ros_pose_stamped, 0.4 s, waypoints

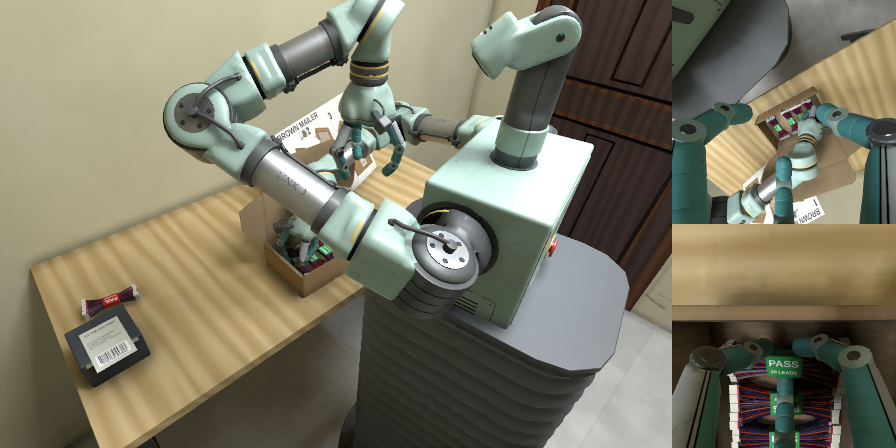R 463 38 36, 7 34 -94, 75 -64 -18, 29, tips 0 -21 145, 18 8 145, -23 15 147. L 256 61 415, 0 0 -100, 21 98 0, 69, tips 0 43 146, 37 -21 146, -37 -21 146. Base. Camera -79 595 773, 47 -63 -62, -80 -60 1
right_pose: {position: {x: 0.4628, y: 0.0383, z: 0.0359}, orientation: {x: -0.899, y: -0.401, z: -0.104, w: 0.145}}
right_gripper: {position: 0.0294}
right_thumb: {thumb_x: 0.0000, thumb_y: -0.0208, thumb_z: 0.1455}
right_index: {index_x: 0.0181, index_y: 0.0078, index_z: 0.1447}
right_middle: {middle_x: -0.0232, middle_y: 0.0150, middle_z: 0.1466}
left_pose: {position: {x: 0.2558, y: 0.0607, z: 0.4151}, orientation: {x: -0.104, y: -0.995, z: 0.000, w: 0.001}}
left_gripper: {position: 0.0692}
left_thumb: {thumb_x: 0.0000, thumb_y: 0.0431, thumb_z: 0.1462}
left_index: {index_x: 0.0366, index_y: -0.0212, index_z: 0.1463}
left_middle: {middle_x: -0.0366, middle_y: -0.0213, middle_z: 0.1464}
base: {forward: 0.0000, left: 0.0000, turn_left: 0.000}

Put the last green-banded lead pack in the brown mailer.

right_pose: {position: {x: 0.4628, y: 0.0380, z: 0.0351}, orientation: {x: -0.899, y: -0.401, z: -0.105, w: 0.145}}
right_gripper: {position: 0.0375}
right_thumb: {thumb_x: 0.0000, thumb_y: -0.0253, thumb_z: 0.1457}
right_index: {index_x: 0.0225, index_y: 0.0098, index_z: 0.1449}
right_middle: {middle_x: -0.0272, middle_y: 0.0174, middle_z: 0.1469}
left_pose: {position: {x: 0.2560, y: 0.0606, z: 0.4151}, orientation: {x: -0.104, y: -0.995, z: -0.001, w: 0.001}}
left_gripper: {position: 0.0695}
left_thumb: {thumb_x: 0.0000, thumb_y: 0.0434, thumb_z: 0.1462}
left_index: {index_x: 0.0367, index_y: -0.0219, index_z: 0.1462}
left_middle: {middle_x: -0.0369, middle_y: -0.0214, middle_z: 0.1465}
base: {forward: 0.0001, left: 0.0000, turn_left: 0.000}
